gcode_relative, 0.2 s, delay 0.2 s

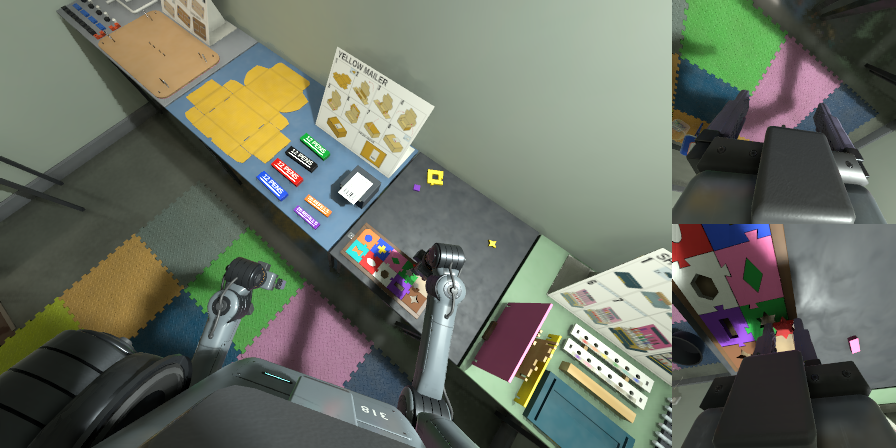R 390 -230 47, 1 0 -100, 90 -44 1, 28. L 199 250 58, 0 0 -100, 0 -100 0, 94. Base. Camera 210 15 834, 30 9 -95, 29 -96 0

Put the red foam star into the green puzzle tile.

T1 G91 G1 X-4.5 Y3.8 Z-4.4 A0.2 B0.1 C0.2 S18.3
